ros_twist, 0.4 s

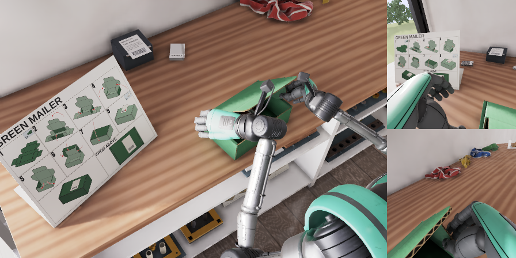R 544 -117 966, 65 31 -70, 45 -89 2, 0, tips 16 34 124, 21 51 124, 4 47 125, -13 47 121, -28 49 109. L 505 170 1042, 47 -23 -85, -65 -75 -15, 63, tips 15 -6 124, 21 -84 125, 4 -84 126, -13 -83 121, -27 -86 109. Base. Camera -79 602 1924, 53 -32 -78, -53 -85 -1

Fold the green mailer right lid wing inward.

right_twist: {linear: {x: 0.000, y: 0.000, z: 0.000}, angular: {x: 0.00, y: 0.00, z: 0.00}}
right_gripper: {position: 0.000}
right_thumb: {thumb_x: -0.002, thumb_y: -0.001, thumb_z: 0.002}
right_index: {index_x: 0.000, index_y: 0.000, index_z: 0.000}
right_middle: {middle_x: 0.000, middle_y: 0.000, middle_z: 0.000}
right_ring: {ring_x: 0.000, ring_y: 0.000, ring_z: 0.000}
right_little: {little_x: 0.000, little_y: 0.000, little_z: 0.000}
left_twist: {linear: {x: 0.034, y: -0.004, z: 0.079}, angular: {x: 0.61, y: 0.06, z: -0.76}}
left_gripper: {position: 0.060}
left_thumb: {thumb_x: 0.000, thumb_y: 0.000, thumb_z: 0.000}
left_index: {index_x: 0.000, index_y: 0.000, index_z: 0.000}
left_middle: {middle_x: 0.000, middle_y: 0.000, middle_z: 0.000}
left_ring: {ring_x: 0.000, ring_y: 0.000, ring_z: 0.000}
left_little: {little_x: 0.000, little_y: 0.000, little_z: 0.000}
cmd_vel: {linear: {x: 0.000, y: 0.000}, angular: {z: 0.000}}
